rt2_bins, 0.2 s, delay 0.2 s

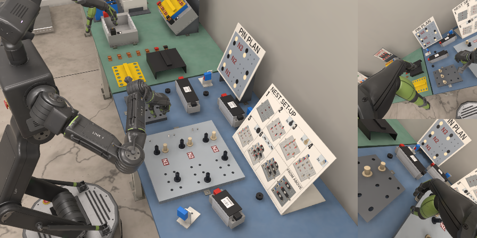R 479 -186 82, 0 0 -100, 100 9 0, 28, tips 15 26 124, 24 68 125, 6 68 125, -10 40 66, -21 39 59. L 360 36 434, 0 0 -100, -100 0 0, 96, tips 15 12 123, 21 -106 124, 4 -106 125, -13 -107 122, -28 -104 102. Base. Camera -74 -1247 1174, 38 62 -69, 85 -53 0

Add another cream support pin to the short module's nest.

0 141 162 126 129 127 88 182 128 128 128 128 128 128 128 128 128 128 128 128 128 128 128 128 129 128 128 128 128 0 128 128 128 128 128 128 128 128 128 128 128 128 128 128 128 128 128 128
